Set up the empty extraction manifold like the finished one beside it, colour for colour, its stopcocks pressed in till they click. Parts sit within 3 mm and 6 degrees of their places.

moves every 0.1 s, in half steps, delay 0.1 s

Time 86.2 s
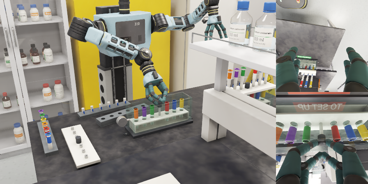C522 R524620519533575442590495544013t519486629i519514630m481505631r481496631e437545551 L618579656514597478584500554112t519566631i519434631m481434631r481566631e585567728

Rt500522488i501463475m500465472r500535472
R497500500t500508497i500486494m500486493r500514493
Rt500499500i500501500m500501500r500499500
Rt500497500i500503500m500503500r500497500
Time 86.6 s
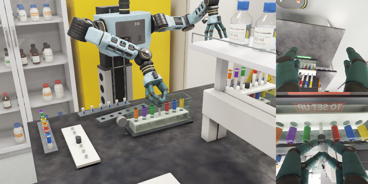C522 R524620519533575442590495544014t519485630i519515631m481505631r481495631e437545551 L618579656514597478584500554112t519566631i519434631m481434631r481566631e585567728

Rt500495500i500505500m500505500r500495500
Rt500493501i500506500m500512500r500487500
Rt500493501m500512500
Rt500499501i500501500
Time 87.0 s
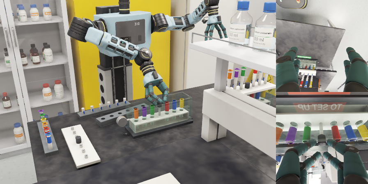C522 R524620519532575442590495544026t519479630i519520631m481513631r481487631e437546551 L618579656514597478584500554112t519566631i519434631m481434631r481566631e585567728

Rt500503501
hold
Rt500502500r500499500
hold
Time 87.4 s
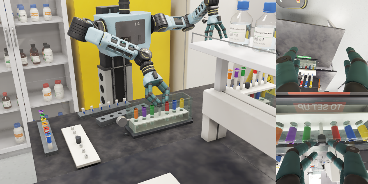C522 R524620519532575442590495544025t519480631i519521631m481520631r481480631e437546551 L618579656514597478584500554112t519566631i519434631m481434631r481566631e585567728

hold
R497480500e497488503
R496462501e494476505
R489444497503504500500
R474438489504510502500
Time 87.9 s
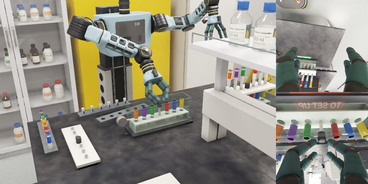C522 R524616519532575442590495544024t519480631i519521631m481520631r481480631e437544551 L618579656514597478584500554112t519566631i519434631m481434631r481566631e585567728

R438452470510526505500
R402472454515542505500
R373490442522558507500e446494506
R359500436525566507500e446502506
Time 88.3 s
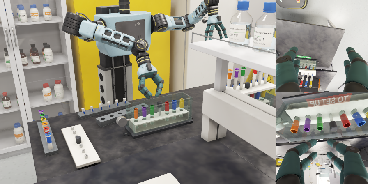C522 R514609514522579443595495530024t519480631i519521631m481520631r481480631e431540552 L618579656514597478584500554112t519566631i519434631m481434631r481566631e585567728

R355506434528570504500e450502507
R356506436528572501500
R357506437528574499500
R357508440529576496500e453530505
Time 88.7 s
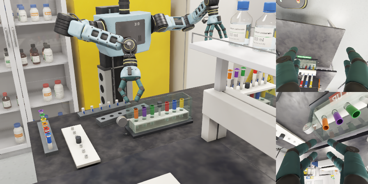C522 R490610504500588452599495491024t519480631i519521631m481520631r481480631e421541553 L618579656514597478584500554112t519566631i519434631m481434631r481566631e585567728

R356508442529576493500
R354510440527574491500
R353514441525574489500
R353520444523572487500
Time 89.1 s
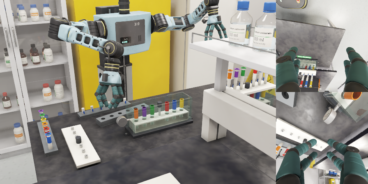C522 R467612494487595470587496450024t519480631i519521631m481520631r481480631e414545554 L618579656514597478584500554112t519566631i519434631m481434631r481566631e585567728

R354536446521572484500
R360554449518570481500
R379578458514562482500e500534494
R407594468511552485500e512542492
